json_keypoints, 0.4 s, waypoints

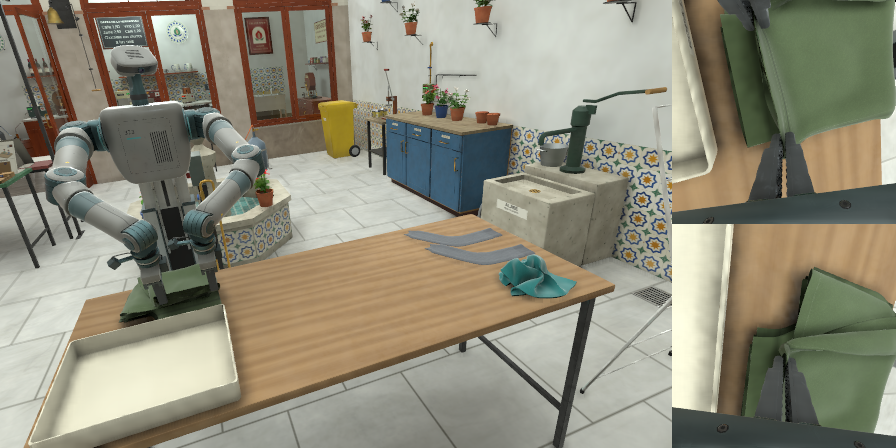R 672 -26 81, -31 0 -95, -95 0 31, 5. L 663 129 80, -30 0 -95, -95 1 30, 6. Base. Camera 1851 146 728, -87 31 -39, 36 93 -7
{"right": {"points": [709.2, -26.0, 195.5, 684.2, -25.6, 77.5, 660.6, -25.5, 85.1]}, "left": {"points": [699.9, 128.6, 194.2, 651.1, 128.7, 83.9, 675.9, 128.6, 76.0]}, "base": [0.0, 0.0, 0.000]}

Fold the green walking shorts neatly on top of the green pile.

{"right": {"points": [710.2, -26.7, 193.3, 683.1, -26.7, 76.0, 664.1, -26.6, 82.1]}, "left": {"points": [701.0, 128.5, 192.1, 652.2, 129.1, 81.6, 677.3, 128.9, 73.7]}, "base": [-0.2, 0.0, 0.000]}
